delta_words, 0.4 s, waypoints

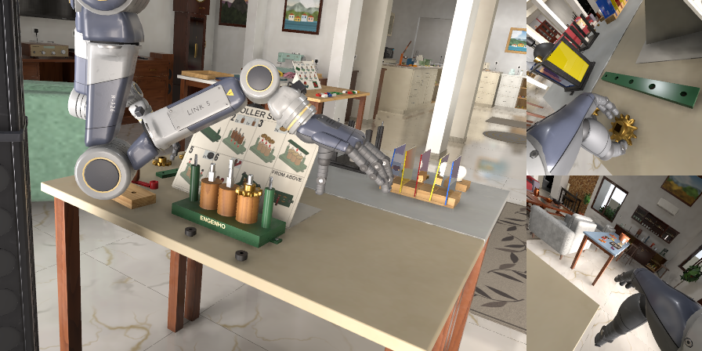R 179 236 748, 34 94 -1, 87 -32 -37, 96, tips 15 -12 123, 21 106 124, 4 106 125, -13 107 122, -28 104 102. L -312 448 1554, 0 100 0, -96 0 -29, 50, tips 15 -15 124, 24 -80 126, 6 -80 125, -10 -40 66, -22 -39 59. Base. Camera 479, 3 30 95, 99 -10 0

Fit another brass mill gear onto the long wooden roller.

R right 0t500500500i500500500r500500500 L down 6 tipright 1 close 12t499495500i500508500m500508500r500500500l501500499 B500500499
